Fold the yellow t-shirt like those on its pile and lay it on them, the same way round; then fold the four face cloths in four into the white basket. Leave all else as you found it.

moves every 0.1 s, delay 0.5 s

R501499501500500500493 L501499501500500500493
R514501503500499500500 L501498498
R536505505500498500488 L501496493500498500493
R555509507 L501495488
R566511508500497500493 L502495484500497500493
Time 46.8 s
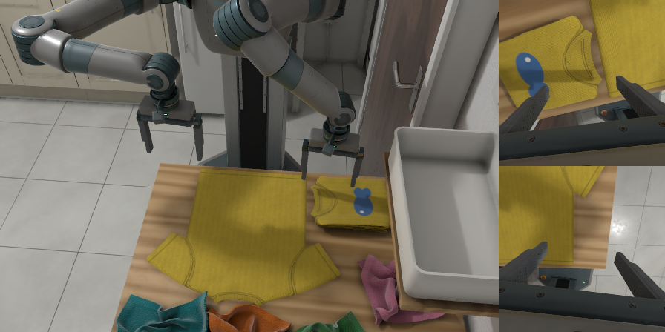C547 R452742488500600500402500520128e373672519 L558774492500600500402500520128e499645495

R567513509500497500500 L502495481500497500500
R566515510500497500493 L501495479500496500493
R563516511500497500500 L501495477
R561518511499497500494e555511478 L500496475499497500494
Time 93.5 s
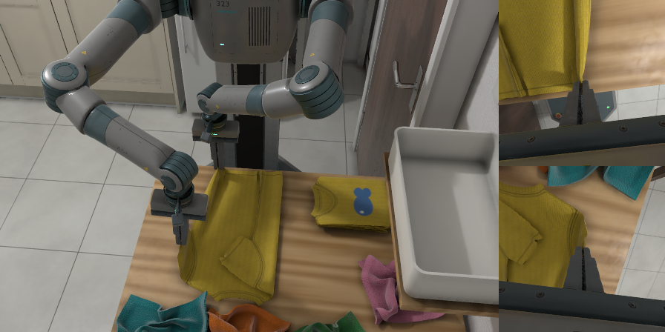C547 R460770438492600501401492508002e397682486 L478785515500600500400500508004e540677476

R552508497499500503500 L516502500
R549513497499500504500 L515503499
R545517497500500504500 L514505499
R541522497500500504500 L512506500
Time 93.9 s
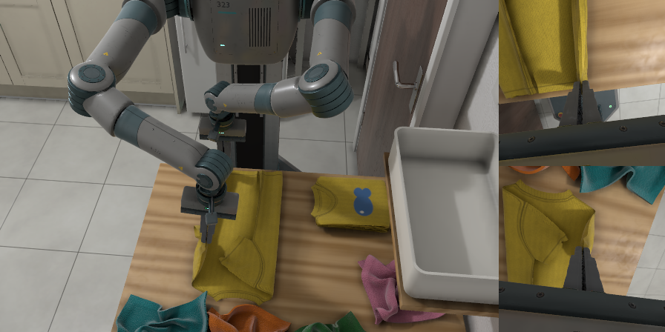C547 R477767437487599501401487508002e413679481 L483783515500600500400500508004e545675475

R536525498500500503500 L511508500
R529529499499500503500e546520504 L509509500
R523530499499499503500 L507509501
R517532499499499504500 L505510501
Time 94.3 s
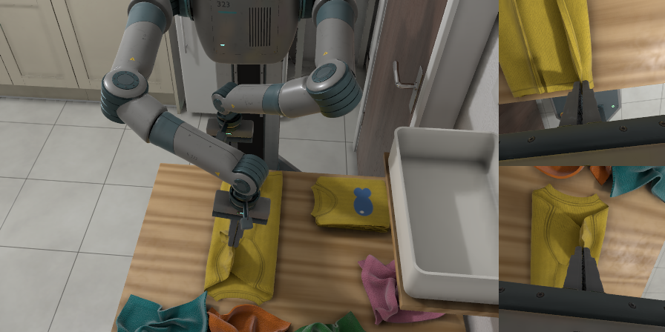C547 R493770436483599502402483508002e432682478 L488784515500600500400500508004e549675475

R512532500 L503510501
R507524500500500503500
L501504501
R501504501
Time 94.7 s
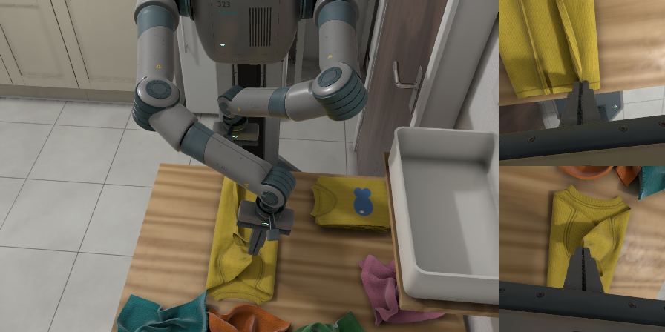C547 R505779435479598502403479508002e448689478 L492787514500600500400500508004e552677474

hold
hold
hold
hold
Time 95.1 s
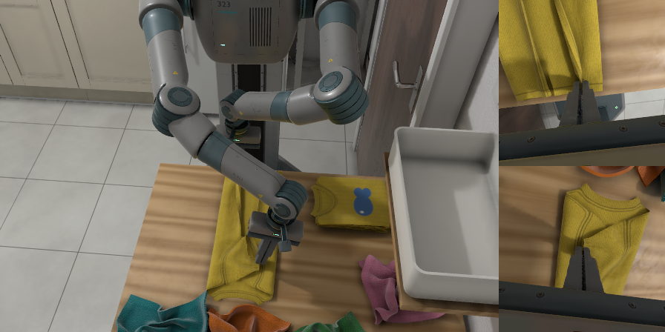C547 R509788434476597502403476508002e459695481 L493790514500600500400500508004e553679474

hold
R498499501 L499500501
hold
hold
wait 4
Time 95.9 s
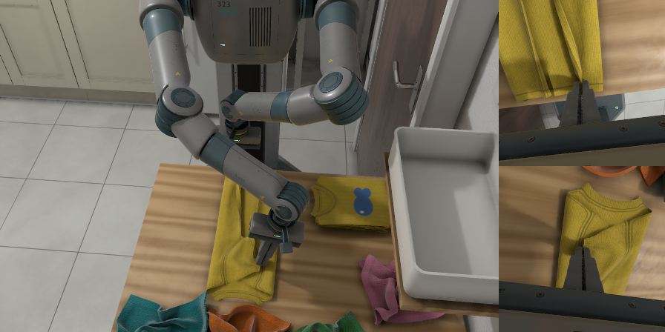C547 R509789434475597502403475508002e460697481 L493790514500600500400500508004e553680474

hold
R500499502500500500510 L500499500500500500510
R501498501500500500522 L501499500500500500520
R502498501 L502498500
R504497501500500499503 L504498501500500500503
R509497500 L509497500
R515496500500500498503 L514497500500500500503
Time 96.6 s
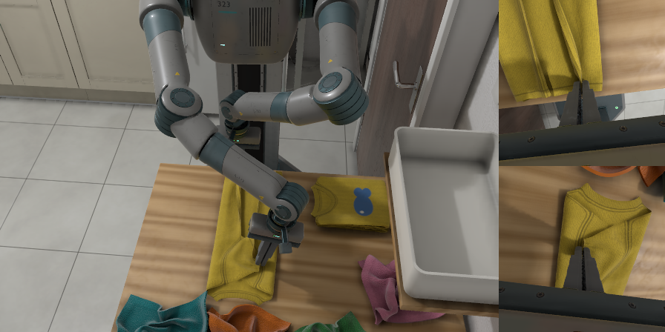C547 R509789434475597502403475508002e460697481 L493790514500600500400500508004e553680474

R520496499499500497500 L520496499
R520494500499500497503 L524495499500501500503e523492500
R513488502500496495500 L524492499500507500500e522484500
R505481505500492493503 L522487498500514500504e519477501
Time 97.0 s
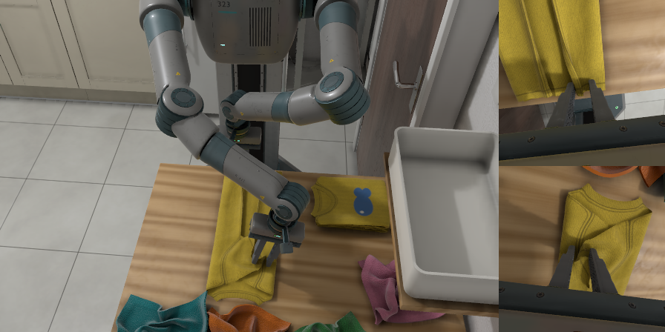C547 R509789434476597502403476508027e461696481 L494790514500600500400500508027e554680474

R497472507500489491500 L520481498500519500500
R492466509500488490504 L518477498500522499503
R490467511501488490500 L516478499500523500500
R489472512501489491500e460483494 L515482498500522500500
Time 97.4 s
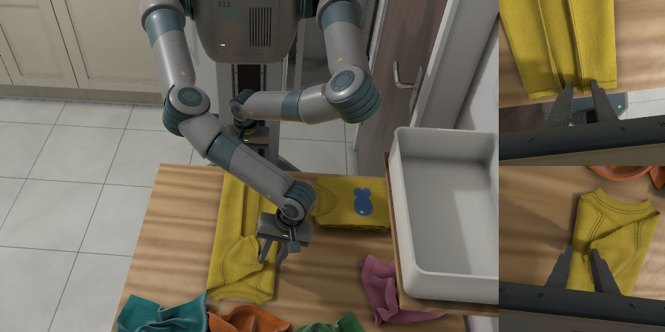C547 R515788434479598502403479508033e464697482 L500789514500600500400500509033e560678474

R492482509501492493500 L511489499500515500500
R495490506
L502498501500503499500
hold
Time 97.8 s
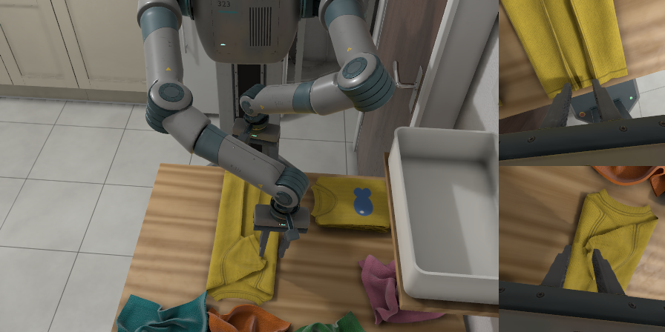C547 R515779436488599500401488496040e455692480 L507783513499600500404499529040e565670475

L500499501
hold
hold
R494499508500493500500 L504499501500506500500
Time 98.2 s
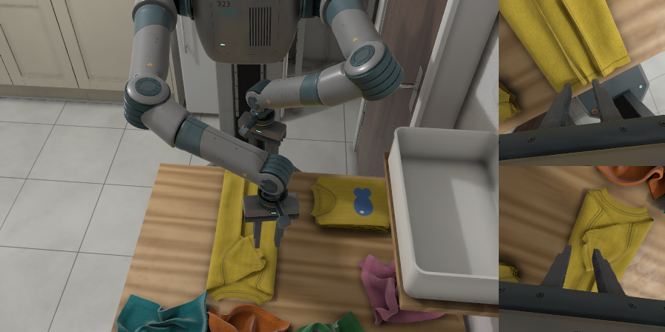C547 R513774438495600500401495487040e444687478 L510780512499600500410499544040e569664476

R488500516501485500500 L509499500500513500500e514502501
R481500525501479499500 L512499500500518500500e521506501
R476500533501477499500 L514500500500520500500e521507502
R472499540500477499500 L514500500500520500500e523508502
R469499545500477499500 L514500500500521500500e525508502
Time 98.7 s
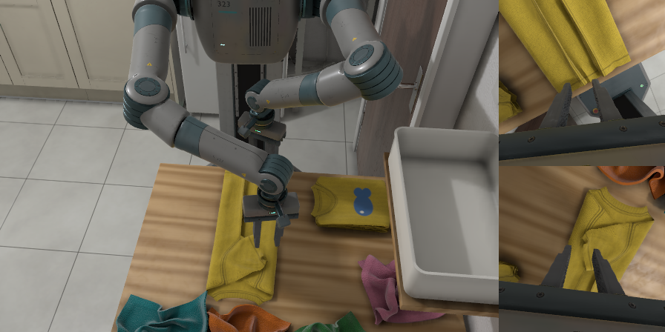C547 R513773438495600500401495487040e443687478 L510780512500600500411500545040e568663476

R467500550501477499500 L513499500500521500500e521507503
R467500554501477499500 L513499500499521500500
R467501557502477499500 L512499500499520500500e516503503
R468501559501477499500 L512499500500520500500e518506504
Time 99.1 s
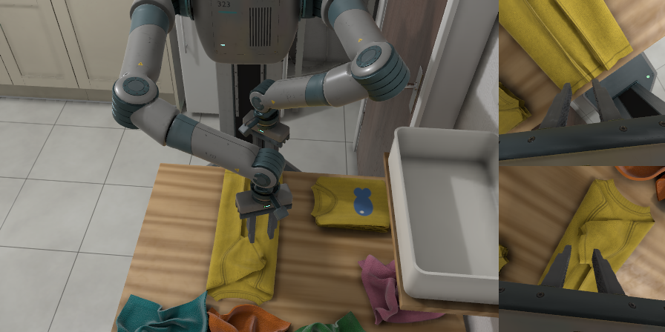C547 R508774444496600500405496469040e435686478 L514779512500600501419500559040e573664476

R470502559502477499500 L511500500500520500500e520505503
R473502558501477499500 L510500501500520500500e520508503
R478502557501477500500 L509500501500520500500e518509503
R482502555501477500500 L507499501500520500503e513506503
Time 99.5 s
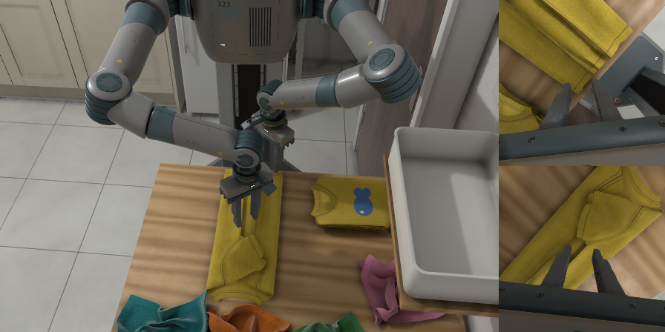C547 R498774459497600499416497445040e420684480 L518780512500600501435499576040e580666477

R489502551501477500500 L505499501500521500500
R494503547502477499500 L504500501500520500500
R500505543502478499500e504504499 L501501501500519500500
R504508539501480500500 L500503501499517500500e500506500
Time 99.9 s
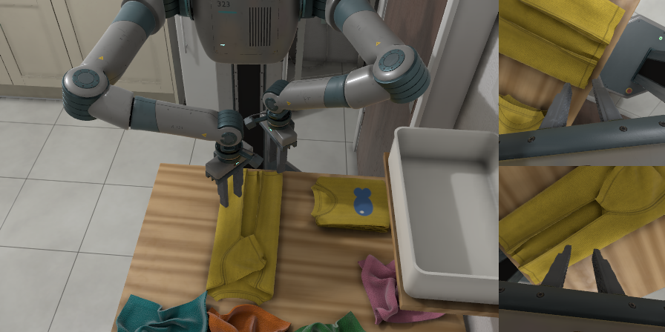C547 R487775477499600499433498426040e407684483 L522780511500600501454499589040e585668478

R508512537501481500500 L498506501499516500500e502516500
R510516536500482500500 L497509502500515500500e503518499
R512519534500481500500 L496511502500515500500
R512520532500482500500 L495511502500515500500
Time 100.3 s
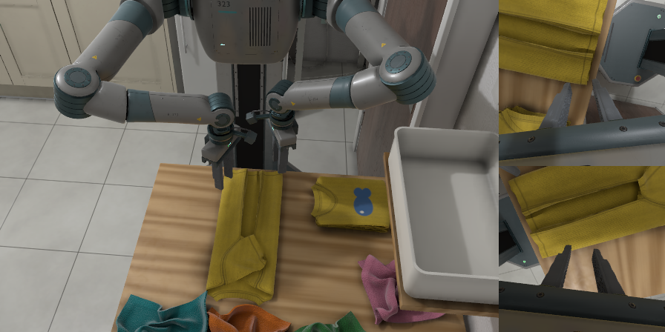C547 R483776494500600499455499411040e403684484 L524780512500600501476499597040e589669479

R509515523500487500500 L495508502500511500500
hold
L499501501
hold
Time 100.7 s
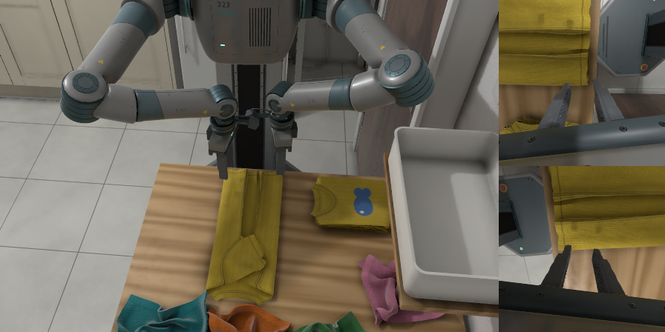C547 R484779506500600500475500403040e407687483 L523781512500600500494500600043e589672478

hold
L500500501
R500500501
Re500499501 Le500499500
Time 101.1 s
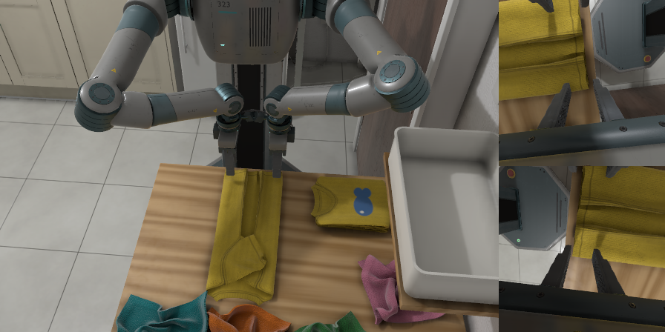C547 R487785514500600500491500400040e414692481 L522784512500600501508499600043e586674478

Re499498501 Le499499500
Re499496501 Le499499499
Re499496502 Le499499499
Re499496502 L500500501e499499500
Re499495503 Le499498500
R500501501e500495503 Le499498500
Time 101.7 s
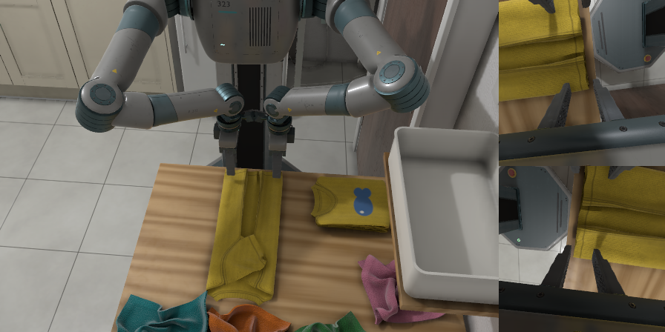C547 R488785515500600500492500400040e414693481 L522785512500600501508499600043e586674478

Re500493504 Le498497500
Re500493504 Le498497501
Re500492505 Le498496501
Re500492505 Le498496502
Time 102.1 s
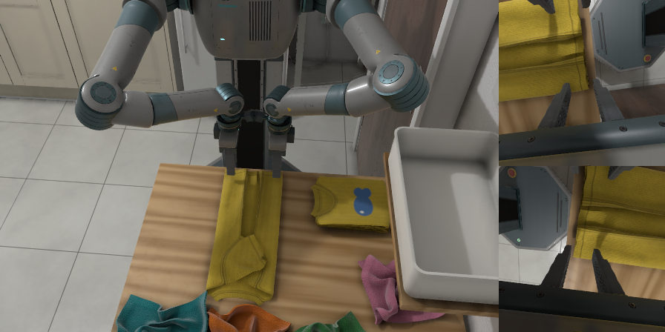C547 R488785515500600500492500400040e414691482 L522785512500600501508499600043e586674477

Re500492505 Le498495502
Re500492505 Le498495502
R500499501e500492505 Le498495503
Re500491505 Le498495503
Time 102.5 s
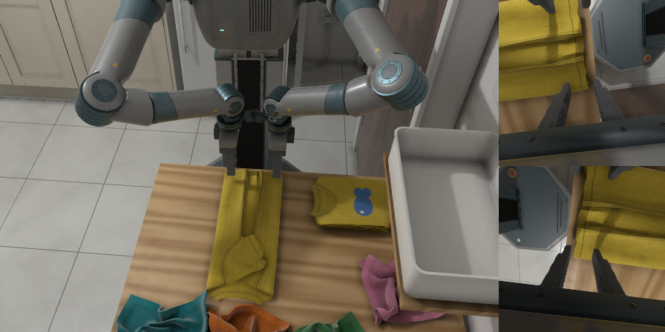C547 R488785514500600500492500400040e415689483 L522785512500600501508499600043e585673477

Re501491505 Le498495503
Re501490505 L499499501e498494503
R500499501e501490505 Le498494503
Re501492505 L499498501e498494503
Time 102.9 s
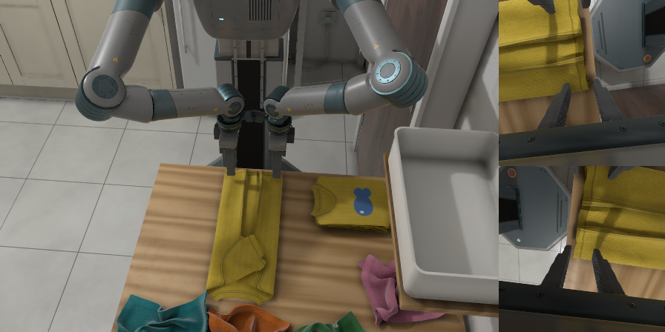C547 R488785515500600500492500400040e415687484 L522785512500600501508499600043e584672478

Re500493504 Le499495502
R500498501
hold
hold
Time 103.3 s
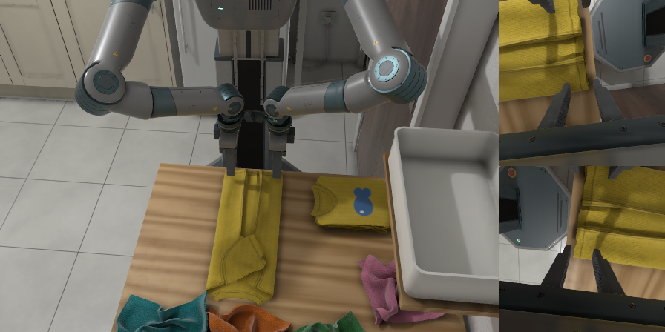C547 R488785515500600500492500400040e416684486 L522785512500600501508499600043e584670479

hold
R499505500 L500505500e506508504
R499511500 L500511500e511520509
R499516500 L500515500e513525511
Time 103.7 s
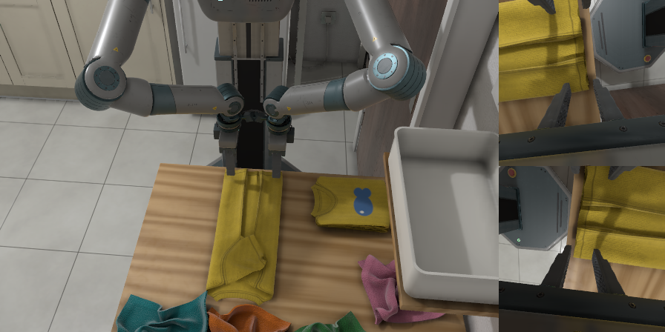C547 R488785515500600500492500400040e416682487 L522785512500600501508499600043e583668480

R499516500 L500515500e512524511
R499514500 L500514500e510520509
R499512500 L500512500e509518509
R500510501 L500510501e508516508
R500508501500500500495 L500508500499500500492e509515508
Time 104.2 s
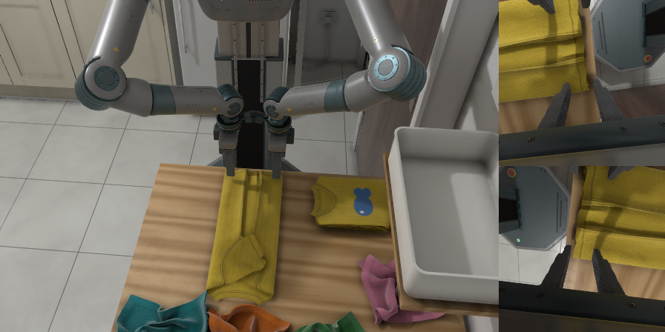C547 R487786514500600500492500400040e416682488 L522786512500600501508499600043e584671481

R500505498 L500505498e509512507
R499504496500500500490 L500503496500500500493e508509506
R499504494501500500490 L500503494e506506504
R499504494501500500495 L500503494501500500490e503502502
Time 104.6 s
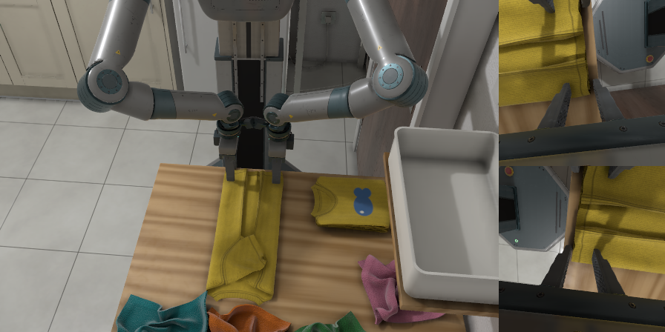C547 R487791514500600500492500400040e416685489 L522791511500600501508499600043e588678484

R498504493 L500503493500500500490
R498504494500500500493 L500503494500500500495
R498504494 L500503494
R498504495500500500495 L500503495500500500495
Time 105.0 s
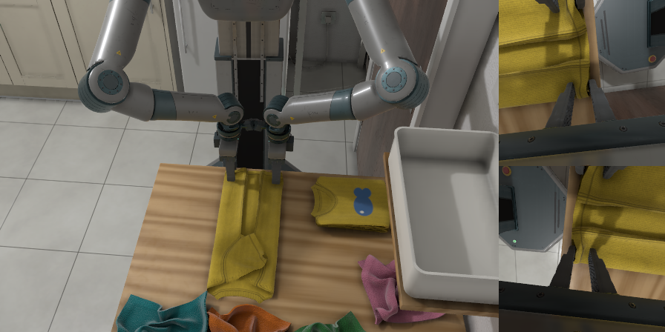C547 R487793513500600499492499400026e417686489 L522793511500600500508500600029e590682487

R498504495 L500503495
R498504496 L500503496
R498504497500500501495
hold
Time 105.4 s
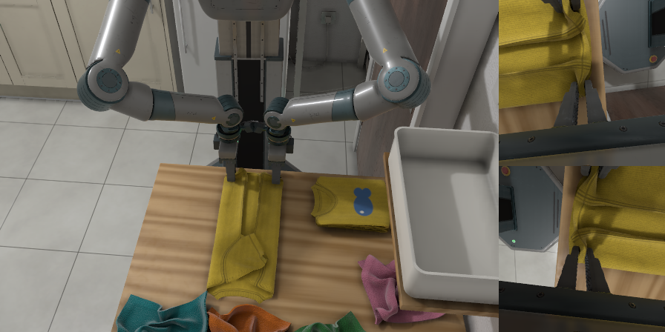C547 R487793511500600500492500400013e416685489 L522793509500600500508500600013e591682487

hold
hold
hold
hold
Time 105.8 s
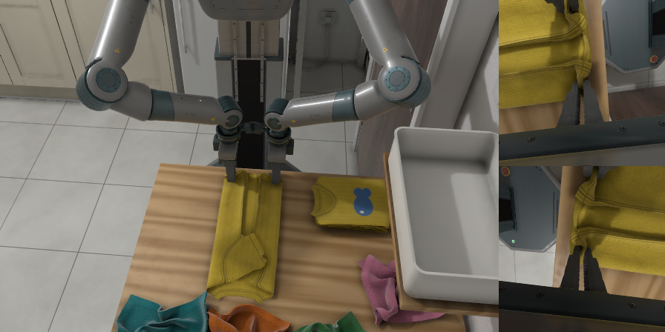C547 R487793510501600500492500400008e416685489 L521793508499600500508500600007e591682487

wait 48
R498495499 L501495499
R498486498 L501486498
R499475498 L500475498
R500465499 L500465499500500499495
R499456499 L500455499
R499449497e494463489 L499448497e504461489
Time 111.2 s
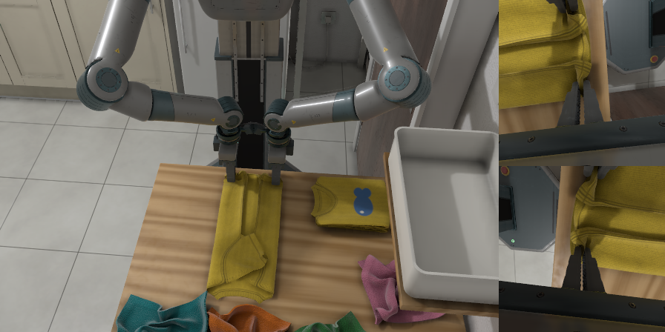C547 R487793510500600500492500400005e416684489 L521793507499600500508500600007e591682487

R499442495e493456488 L499442494e505455489
R499438493501500500500e493451489 L499438493e506450489
R499433492 L499434492e507449492
R499432492 L500432491e508445494
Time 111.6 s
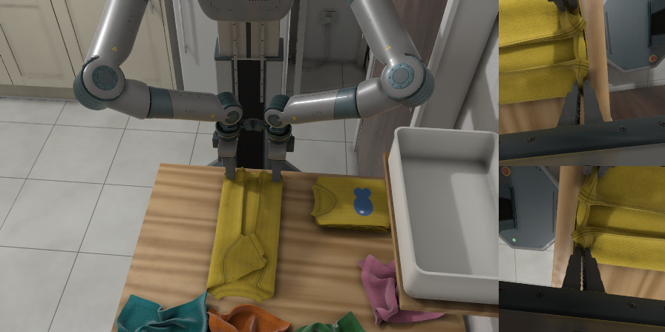C547 R487787509500600500492500400005e415681487 L521787506500600500508500600005e592678486

R499437490 L499438490
R498448488 L499448488501500500500
R498466483502500500500 L498466483502500500500
R497482477503500500500 L498481477503500500500
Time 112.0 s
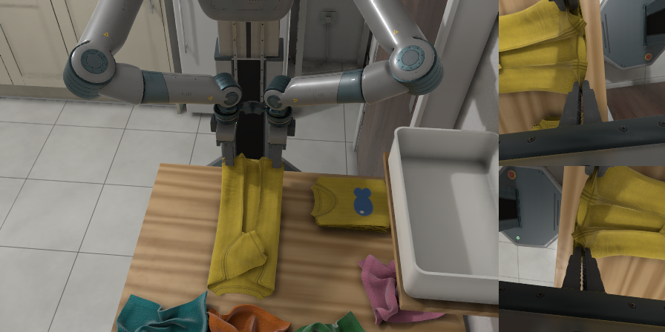C547 R487769507500600499492499400005e413668484 L521769504500600500508500600005e594665482

R497493469504500500500 L497493468504500500500
R496498464504500500500 L496498465504500499500
R497499472 L497499472
L498499485501500500500
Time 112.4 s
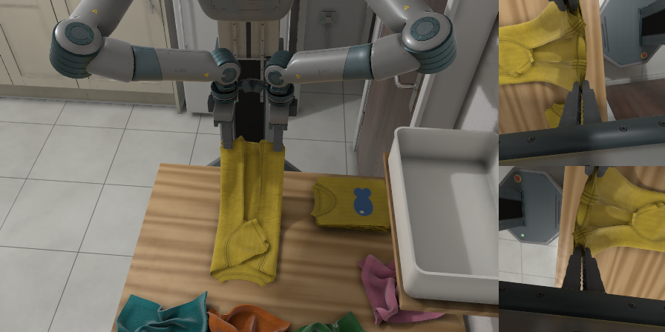C547 R487748504500600500492500400005e410651482 L521748501500600500508500600005e596648481

hold
hold
R500499501
hold
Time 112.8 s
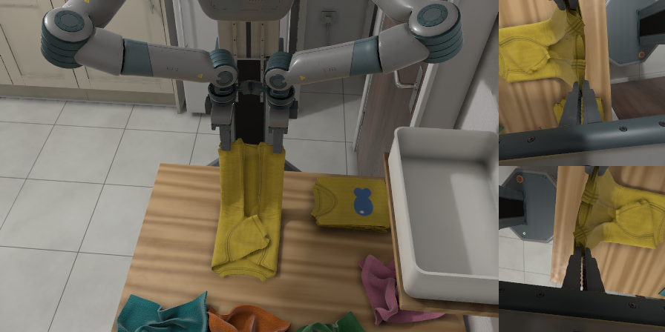C547 R486744495500600504492504400005e407647483 L521744492500600504508496600005e598643481

hold
R498506487502500500500 L498506487502500499500
R497512474503500499500 L497512473503500499500
R496518463504500499500 L496518463504500499500e488511496
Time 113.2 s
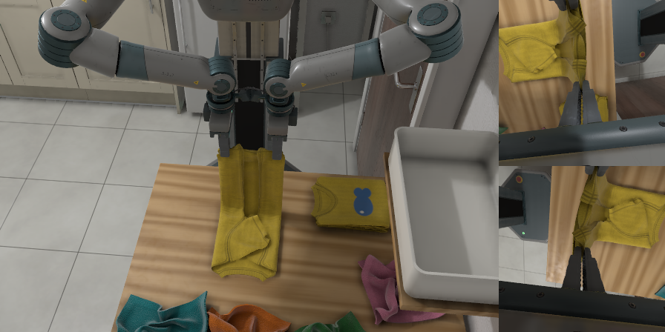C547 R485744491500600505492505400005e406646483 L520744488500600505508495600005e598643481

R495521460504500499500 L496521460504500500500e487513496
R496524462504500499500 L496523462504500500500
R496525465504500500500 L496525465504500500500
R497526468504500500500e512518498 L497526468504500500500
